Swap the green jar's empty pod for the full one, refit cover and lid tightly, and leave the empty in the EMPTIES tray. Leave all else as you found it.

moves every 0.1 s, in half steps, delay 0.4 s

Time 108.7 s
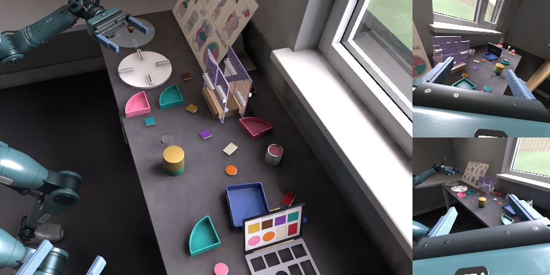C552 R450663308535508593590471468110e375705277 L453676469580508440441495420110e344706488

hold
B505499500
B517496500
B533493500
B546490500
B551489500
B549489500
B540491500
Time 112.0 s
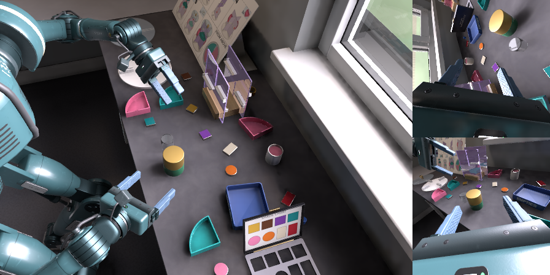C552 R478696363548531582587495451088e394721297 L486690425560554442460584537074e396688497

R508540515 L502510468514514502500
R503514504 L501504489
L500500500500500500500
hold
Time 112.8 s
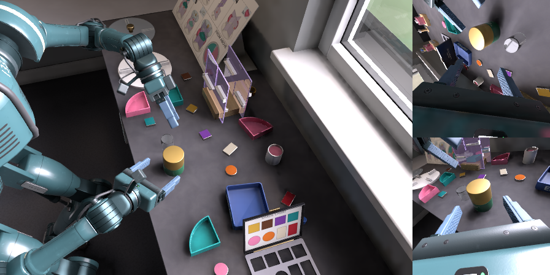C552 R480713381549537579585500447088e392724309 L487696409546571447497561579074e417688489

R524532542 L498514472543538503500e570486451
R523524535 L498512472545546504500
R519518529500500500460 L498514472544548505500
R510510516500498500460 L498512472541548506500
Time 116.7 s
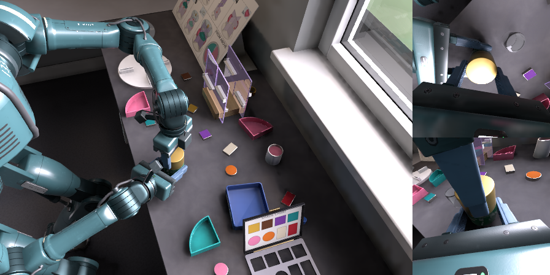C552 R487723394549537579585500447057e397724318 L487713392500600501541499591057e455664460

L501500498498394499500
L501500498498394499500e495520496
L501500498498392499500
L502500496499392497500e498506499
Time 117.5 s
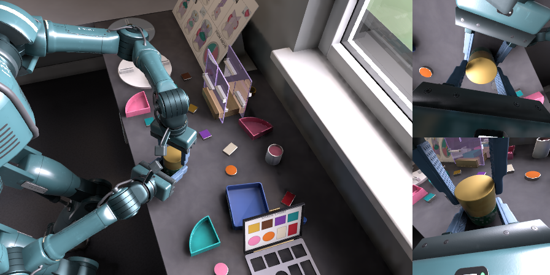C552 R488723393550537578584500446057e397724318 L487713393499600501409499540057e454670459

L503498499499392497500
L503500499499392497500
L504500500499392497500e501496503
L504498500499392497500e505484504
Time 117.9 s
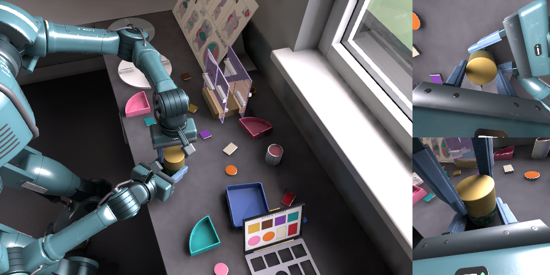C552 R488723393550537578584500446057e397724318 L487713392499600501407499464057e454670458

L504498500501392498500
L504498500501394498500
L504500500501392498500e500498500
L504500500501392498500
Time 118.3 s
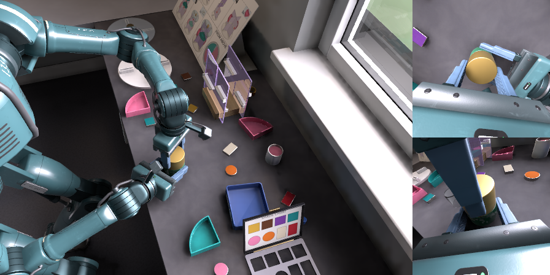C552 R488723393550537578584500446057e397723318 L486713392499600500460499408057e454670459

L504500502501392498500
L504500502501392498500e500502500
L504500502501392498500e503488504
L504500502501392498500
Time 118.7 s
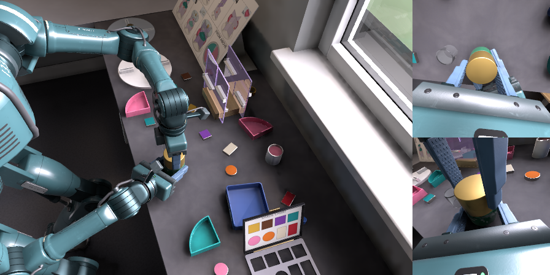C552 R488723394550537578584500446057e397724318 L486713392499600500537500407057e454670459

L503500504500400500510
L503500504500436500500
L502500501500476500500
hold
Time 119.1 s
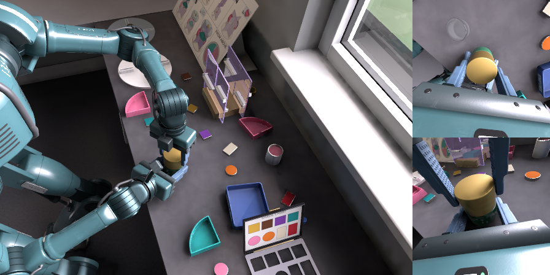C552 R488723394550537578584500446057e397724318 L487713392500600500592500461057e454670459

L500500500501508498500
L500500500501546498500
L500500500500588500500
L500498500502608501500
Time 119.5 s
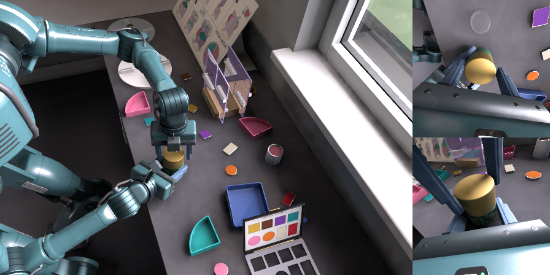C552 R488723394550537578584500446057e397723318 L487713392500600500600500508067e454671459

L500500500502612501500
L500500500500614500500
L500500500500614500500
L500500500501614498500
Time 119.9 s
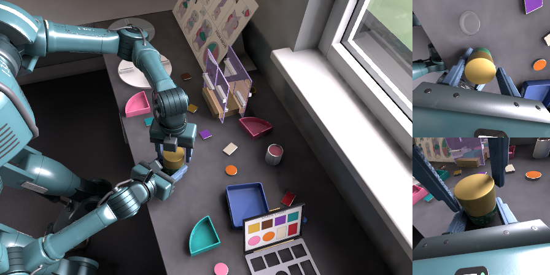C552 R487723394550537578584500446057e397723318 L487713392500600500597500475067e454669459

L500500500500612500500
L498500499500612500500
L500500500500614500500
L500500500500614500500
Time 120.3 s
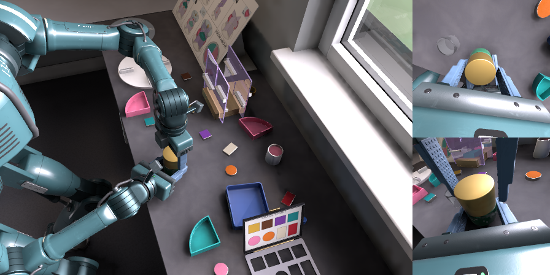C552 R487723394550537578584500447057e397723318 L487713392500600500547500412067e455666460

L499500502500612500500
L500500500500612500500
L500500500501614498500
L500500500500614500500
